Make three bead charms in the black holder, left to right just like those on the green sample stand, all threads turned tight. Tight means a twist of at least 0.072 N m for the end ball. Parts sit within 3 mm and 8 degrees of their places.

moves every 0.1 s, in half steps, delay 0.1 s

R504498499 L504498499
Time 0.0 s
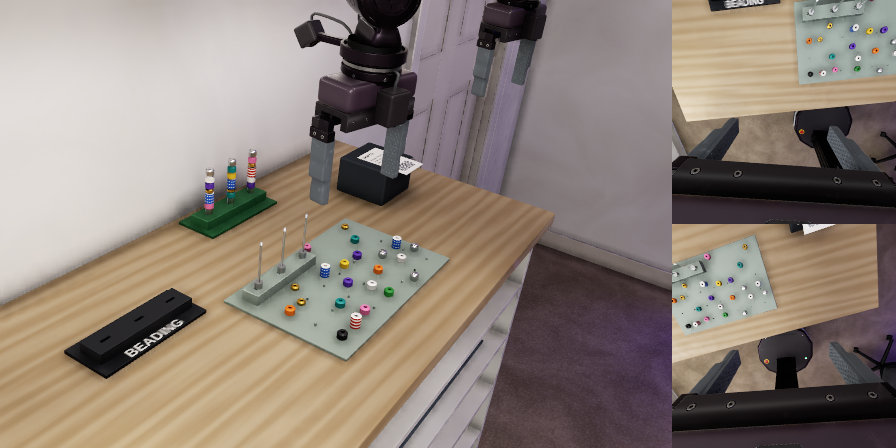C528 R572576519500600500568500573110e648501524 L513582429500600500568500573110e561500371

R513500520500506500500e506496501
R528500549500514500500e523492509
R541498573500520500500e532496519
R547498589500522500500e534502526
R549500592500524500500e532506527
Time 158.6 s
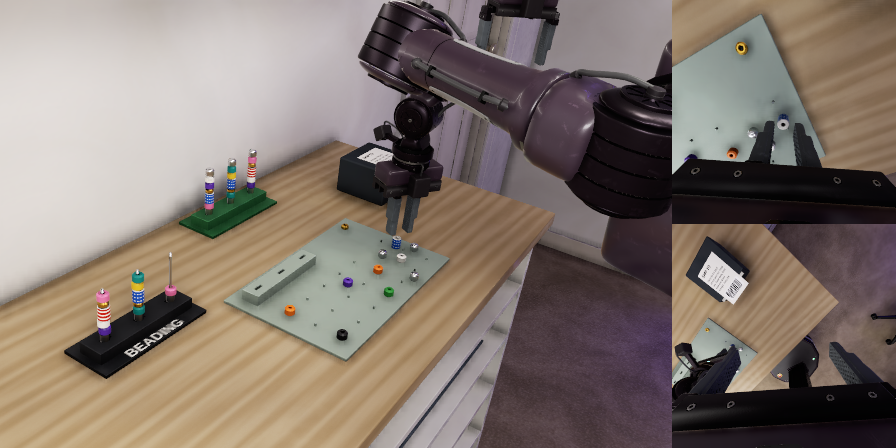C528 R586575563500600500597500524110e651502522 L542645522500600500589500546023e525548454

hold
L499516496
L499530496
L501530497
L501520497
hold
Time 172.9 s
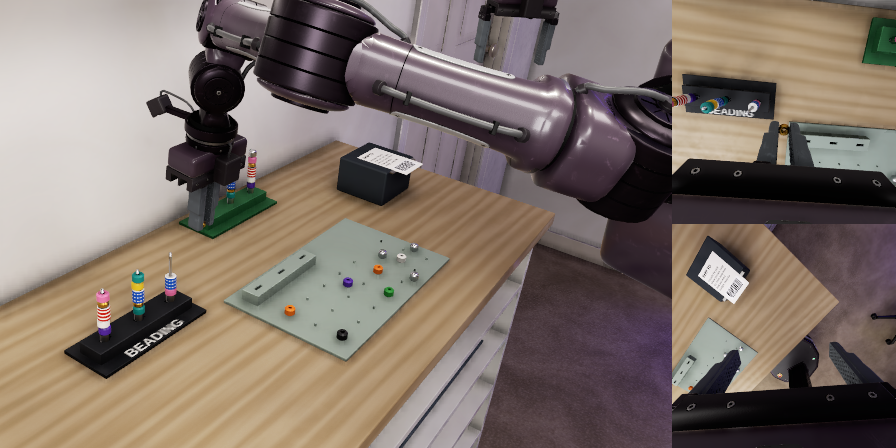C528 R585575562500600500597500524110e651502522 L461621468491599506551499586012e500537400

L466488456498490501500
L481498474498494501500
L494506487
L501506494
hold
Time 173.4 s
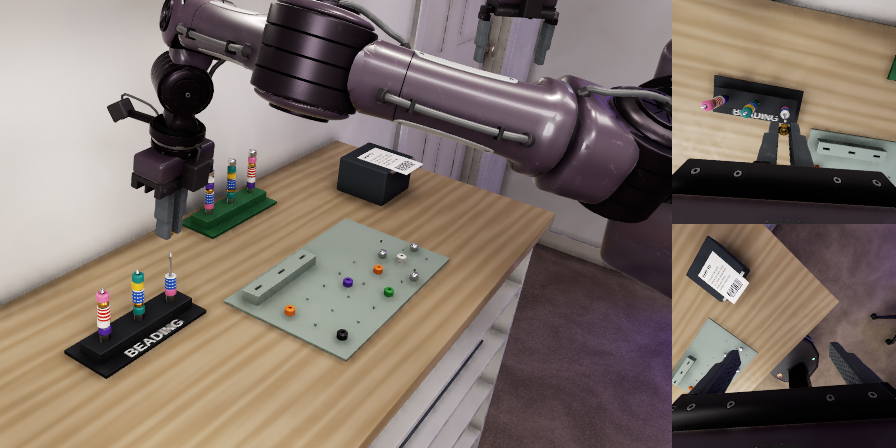C528 R585575562500600500597500524110e650502522 L454621460491600504546500589012e499537395

hold
hold
L503498501
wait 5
L507518500
L508536502
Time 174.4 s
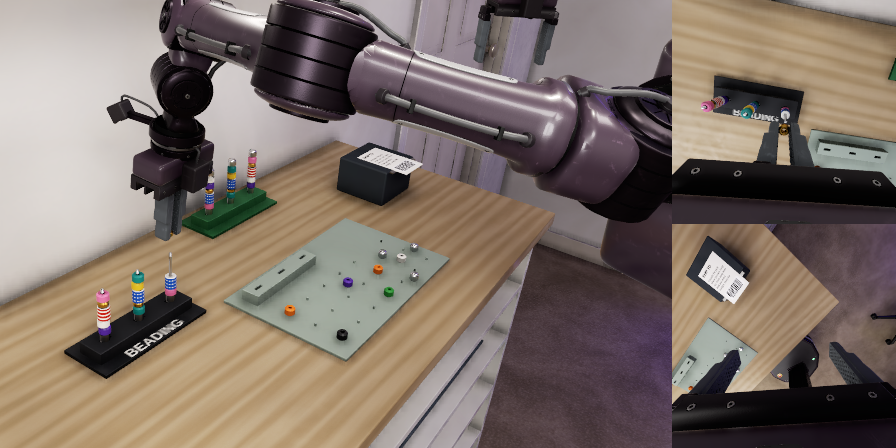C528 R585575562500600500597500524110e650502522 L454621460491600504546500589012e499538395

L506538501
L503532501
L503536498
L503540498
L503534498e499510513
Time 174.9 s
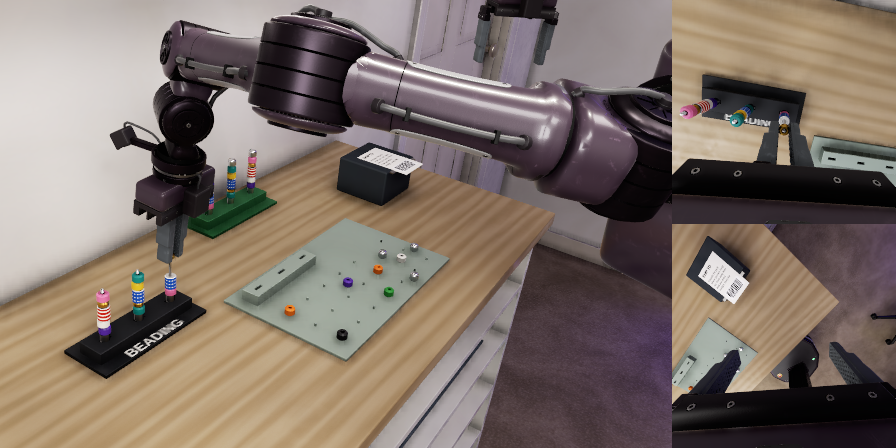C528 R585575562500600500597500524110e650502522 L454632460491600504546501589012e499542396

L504524499e500502514
Le499506510
L504500499
hold
L502498499
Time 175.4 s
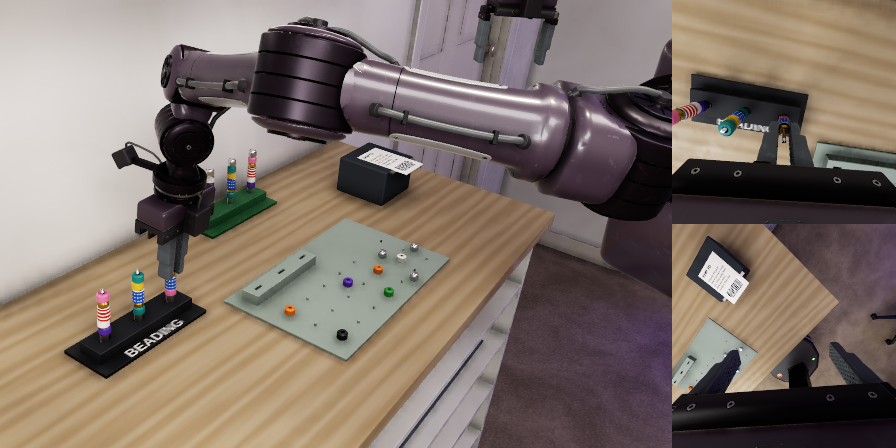C528 R585575562500600500597500524110e651502522 L454638460491600504546500589012e498544397

L502498499500500500511
hold
hold
hold
hold
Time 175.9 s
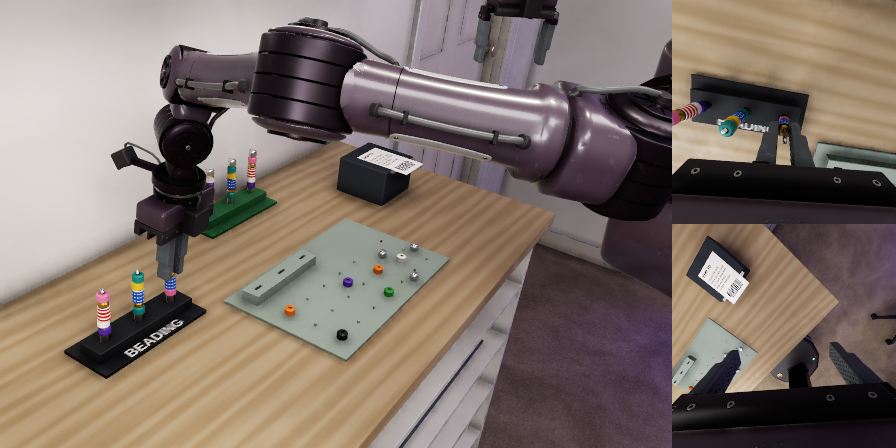C528 R585575562500600500597500524110e650502522 L454638460491600504546500589020e498544397

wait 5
L506496501
L507496503
hold
hold
hold
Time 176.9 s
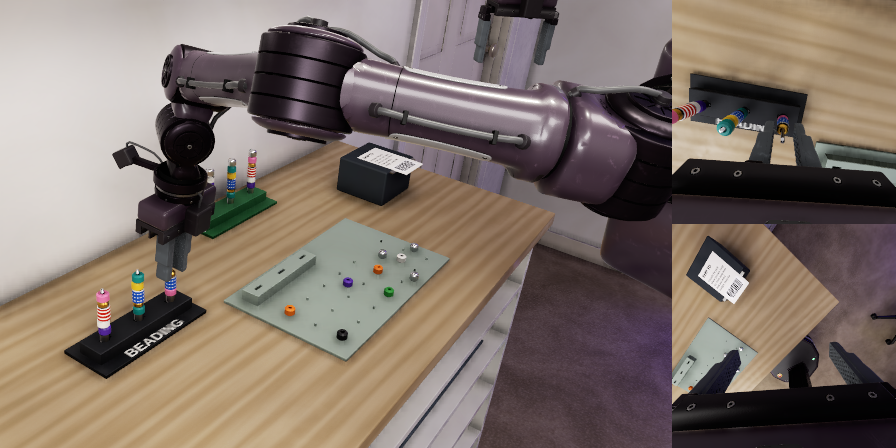C528 R585575562500600500597500524110e650502522 L455637461491600504546500589023e498544398

L503468498
L507438500
L522420507500506500500e506464498
L540426514499512498500
L565460526499520498500
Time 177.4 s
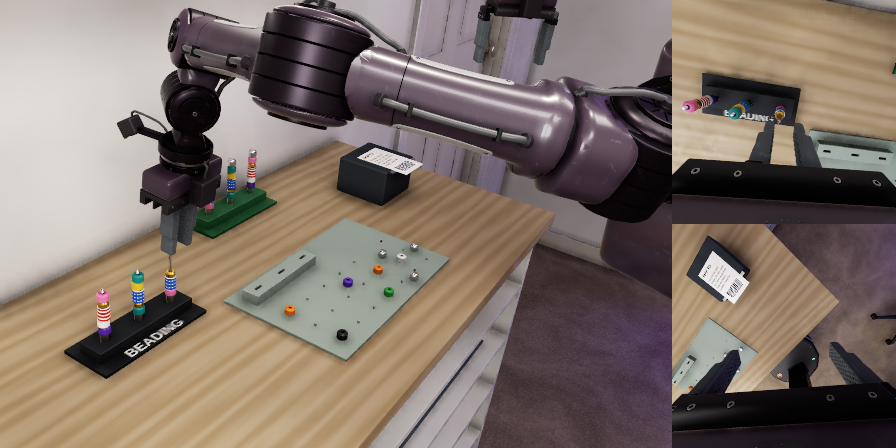C528 R585575562500600500597500524110e651502522 L457624462491599505549500587023e499539395

L585502535498528497500
L591524536497530495500
L592528537498530497500
L592528537498530497500e501502533
L593528535498530497500e502500542
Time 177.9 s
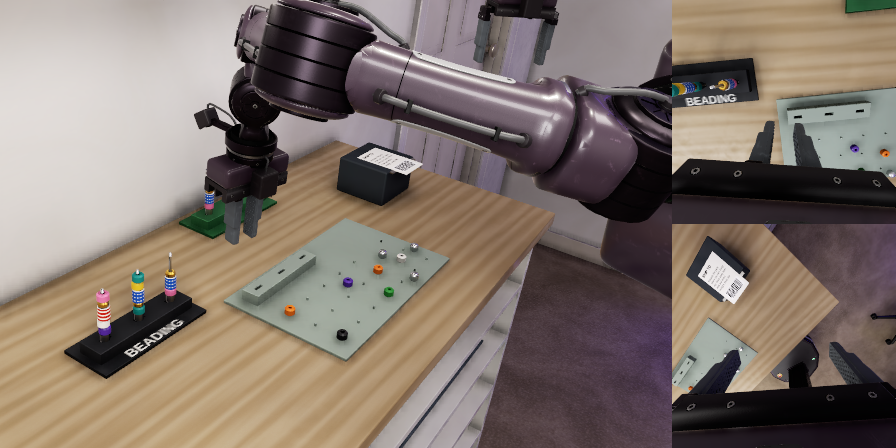C528 R585575562500600500597500524110e650502522 L480627471495600504570500572023e499538397

L593528535498530497500e503500548
L593530535496530498500e504506553
L593530535496530498500e506508556
L589528537498530497500
L581526532498528497500
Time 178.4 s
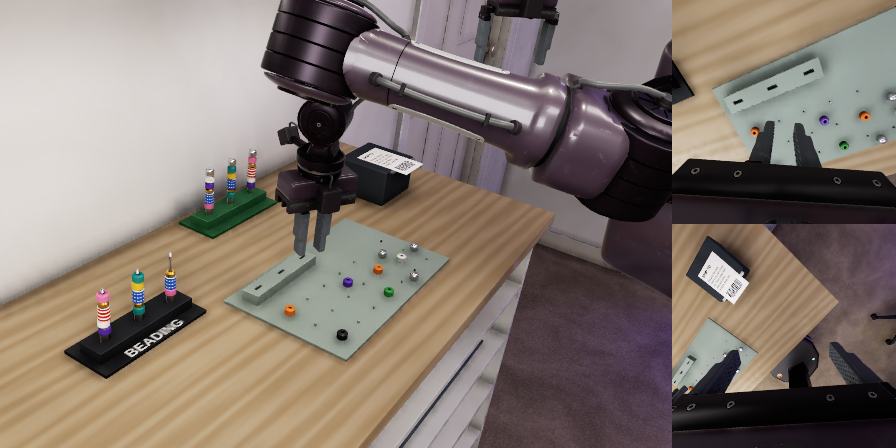C528 R585575562500600500597500524110e650502522 L505635481498600502587501549023e500538409

L574524528497526499500
L555526518497518499500
L534528511499510498500
L515524504502506499500
L506518501
